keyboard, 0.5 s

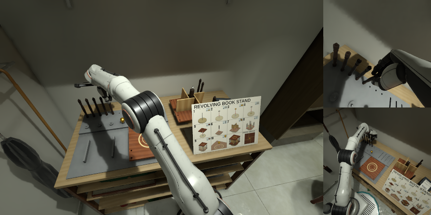R -361 590 724, 0 100 1, -20 -1 98, 6, tips 21 50 177, 34 77 179, 9 78 178, -14 57 94, -30 55 85. Base. Camera 1567, 0 67 74, 100 0 0

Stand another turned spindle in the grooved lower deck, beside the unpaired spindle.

> d1 r25 x6 thumb 1 7 -3 index -1 -2 -1 middle 0 -3 -2 ring 0 0 -8 little 1 2 -8
